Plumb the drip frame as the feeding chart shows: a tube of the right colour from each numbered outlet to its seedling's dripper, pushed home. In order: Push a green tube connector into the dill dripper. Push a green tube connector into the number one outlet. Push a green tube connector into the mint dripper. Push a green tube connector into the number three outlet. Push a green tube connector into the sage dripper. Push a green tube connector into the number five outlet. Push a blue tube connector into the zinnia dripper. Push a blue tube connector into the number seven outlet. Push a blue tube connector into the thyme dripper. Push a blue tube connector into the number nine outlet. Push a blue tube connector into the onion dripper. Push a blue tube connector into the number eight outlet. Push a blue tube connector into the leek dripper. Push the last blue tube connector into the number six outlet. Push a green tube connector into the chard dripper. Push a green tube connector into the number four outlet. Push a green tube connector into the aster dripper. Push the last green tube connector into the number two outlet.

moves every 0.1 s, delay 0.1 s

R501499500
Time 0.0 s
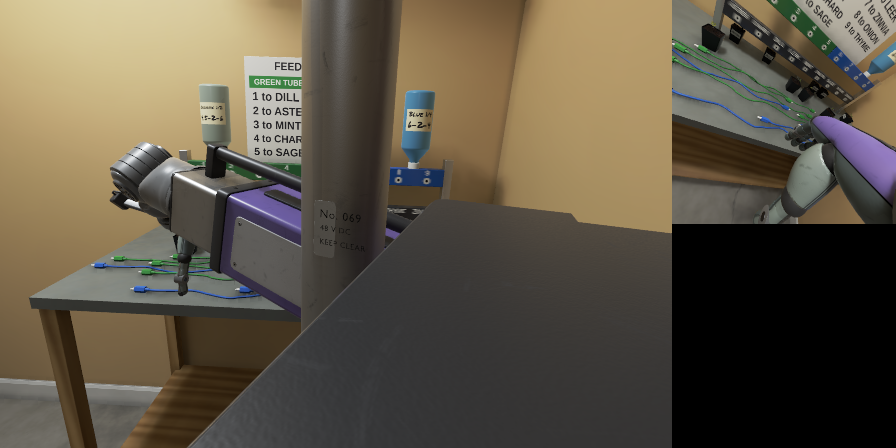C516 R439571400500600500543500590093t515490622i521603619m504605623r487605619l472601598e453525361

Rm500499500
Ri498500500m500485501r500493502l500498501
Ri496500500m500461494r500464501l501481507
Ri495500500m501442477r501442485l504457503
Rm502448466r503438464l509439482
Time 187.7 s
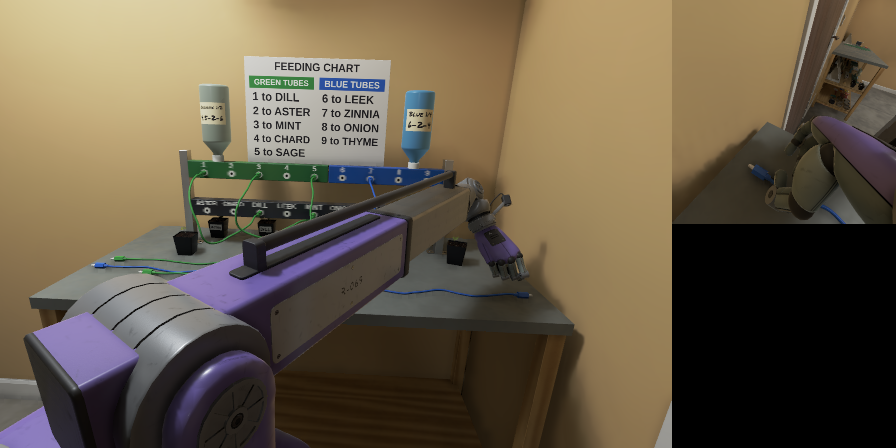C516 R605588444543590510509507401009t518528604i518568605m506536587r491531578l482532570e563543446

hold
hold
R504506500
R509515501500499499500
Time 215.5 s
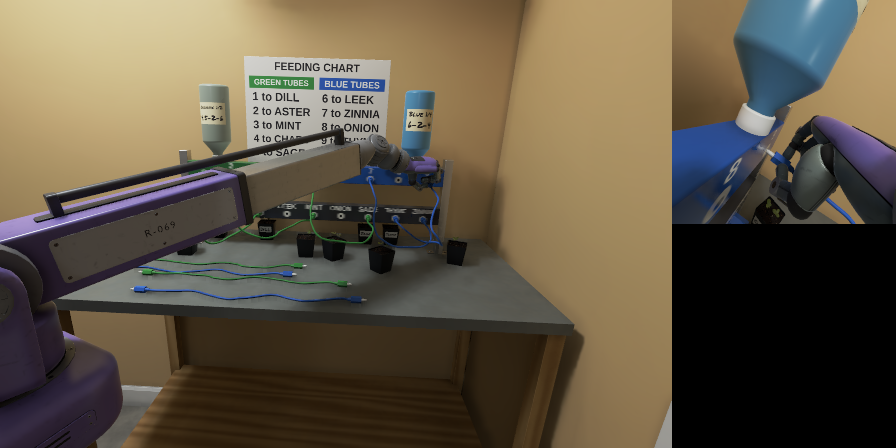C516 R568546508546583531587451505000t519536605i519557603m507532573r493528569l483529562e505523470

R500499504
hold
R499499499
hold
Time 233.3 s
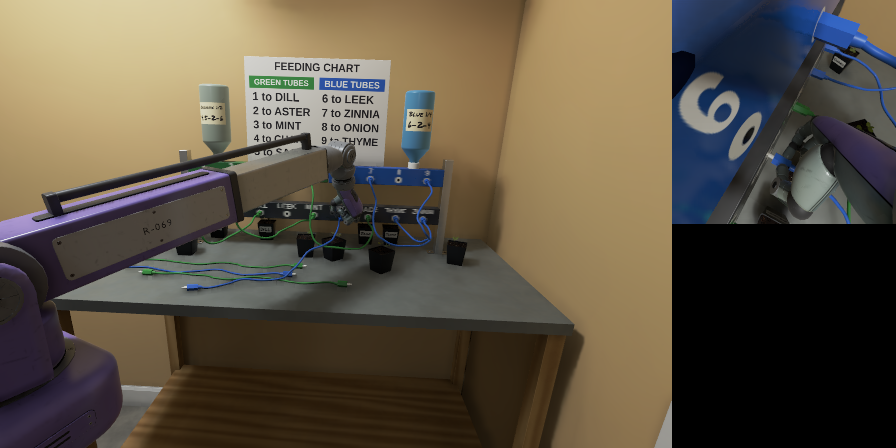C516 R501575513453580538586550502000t518536605i519557602m507531574r492528569l484529562e485526470

R497497506
R498498507
R498498508
R497498509
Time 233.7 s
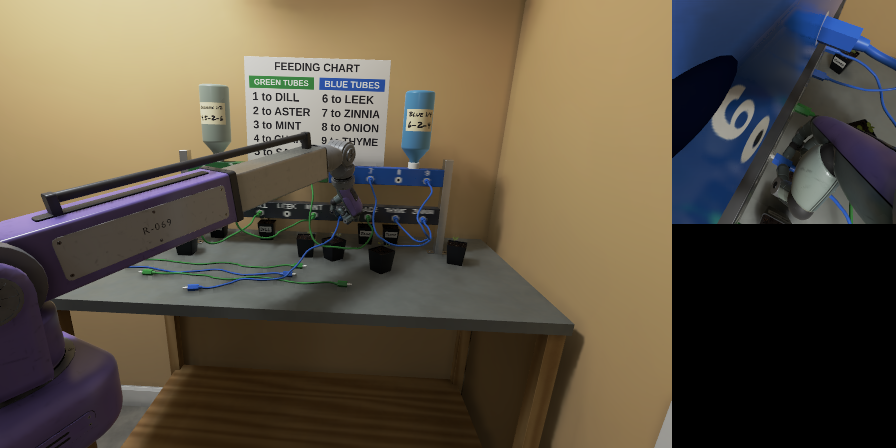C516 R501575514453580538586550502000t517537605i519558603m507531574r492528569l484529562e484526471

R497498510
hold
R496499506
hold
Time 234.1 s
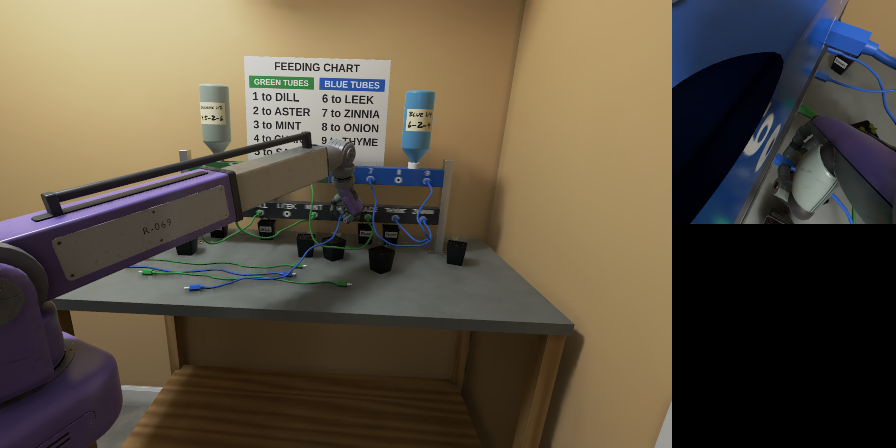C516 R501574515453580538586550501000t516537604i519558603m507531574r492528569l484529562e485525472

hold
R498498501t502510493i502489494r500500498l500500501
R500498498500500500500t500501499i500499499r500500499l500500501
R500498497t500499500i500501500r499500500l501500500
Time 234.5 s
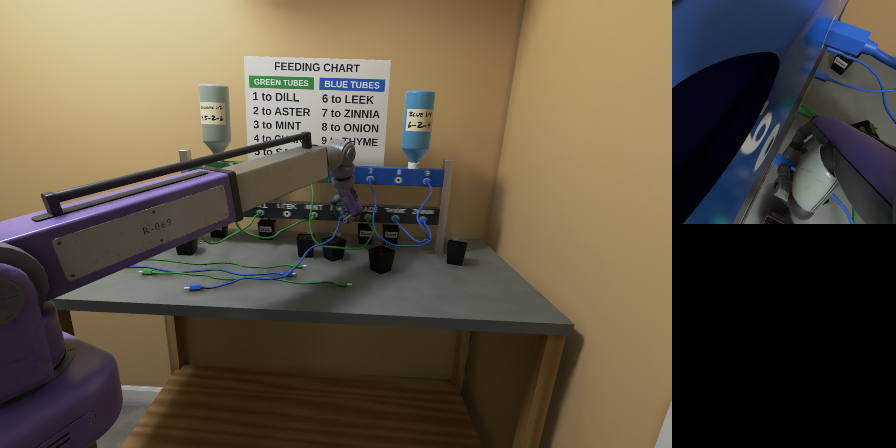C516 R501574515453579539586550502000t517537605i519558603m507531574r492528569l483529562e484525472

R500498498r499500500l501500500
R500497498t500499500i500501500r500500499
R501495497t500498500r500500499
R503492496t499495500i499504501
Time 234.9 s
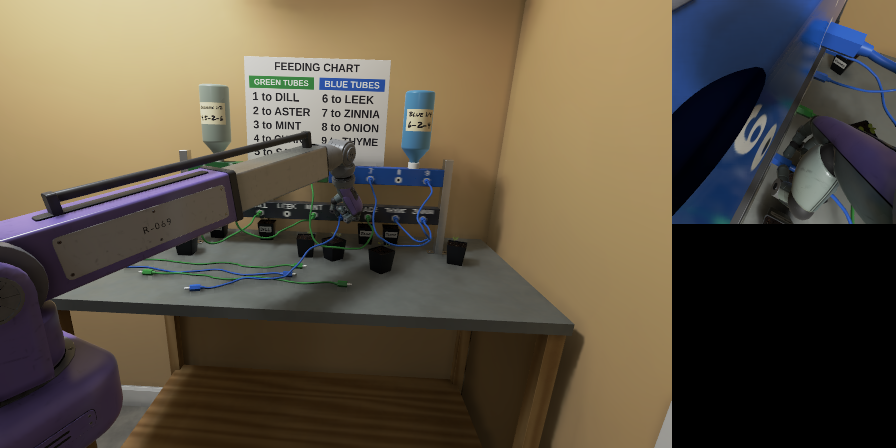C516 R501574515453579538586550501000t517536605i519561603m507531574r492528570l483529562e485525471

R505491495t500492500i499507501m500501503r500501503l500501502
R504493496i499506501m499504507r499502505l499502506
Rm499503509l500502505
Ri500501501m499503509r499502505
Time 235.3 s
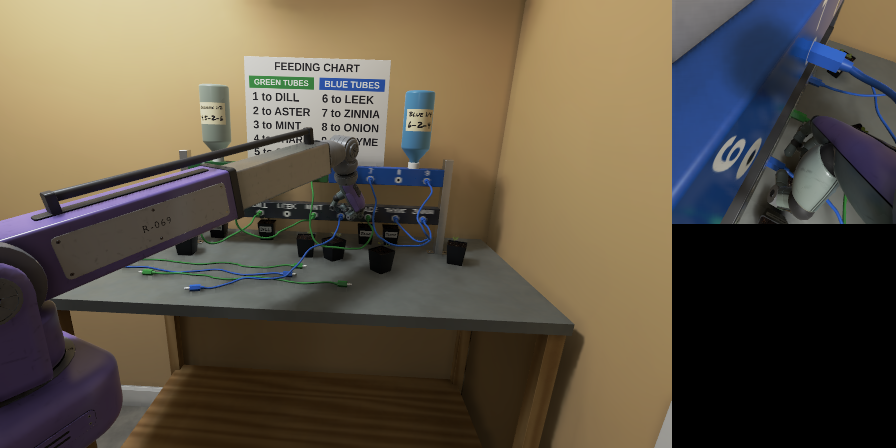C516 R503571513453579538586550501006t517529605i518566604m507533577r492529572l483529564e486523470

Rt501500499l501501502
R499498498l500501502
R498492492500500499500m500501502r500500501l500501502
R497485484501499498500r500500501l500501502
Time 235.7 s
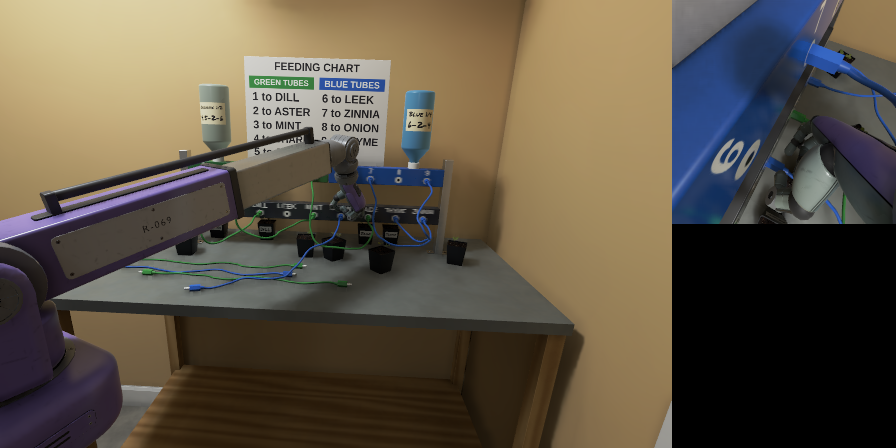C516 R503571513453580538586550501009t517528604i518568605m506535585r491531577l483531567e486522470

R494477479501496497500l500501502
R490470477501493497500l500501502
R485463478501490497500
R481459481501487497500
